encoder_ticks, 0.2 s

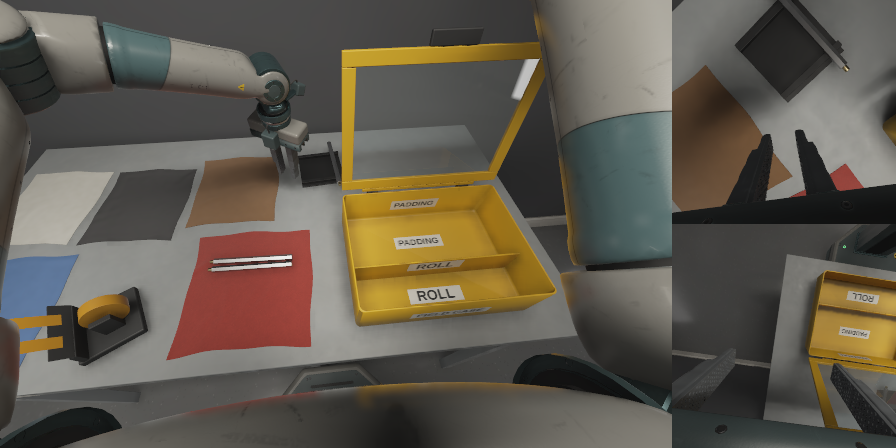R joints 112 0 66 84 69 114 87, 482 -571 1321, 0 0 -100, 0 100 0, 128. L joints 102 19 -115 90 -85 66 39, 672 70 962, 12 0 -99, -50 -86 -6, 31. Torso joints 744. Base. Head -6 54. Camera 129 -8 1459, 58 -6 -82, -10 -100 0
3323,2045,2800,3006,2829,3350,3035,128,3212,2261,737,3072,1085,2802,2491,31,744,0,0,2048,1984,2667

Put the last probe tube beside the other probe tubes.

3323,2046,2801,3005,2829,3350,3035,128,3184,2187,744,2942,1093,2801,2587,31,744,0,0,2048,1983,2667
